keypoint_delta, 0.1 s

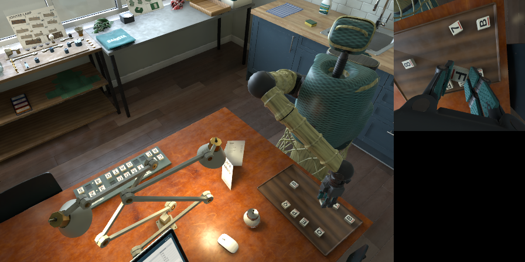R 567 1156 678, 0 100 -1, 5 -1 -100, 35. Base. Camera 1301, -2 71 71, 100 3 0

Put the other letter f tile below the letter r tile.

R451477535499498490500500518 B500500500
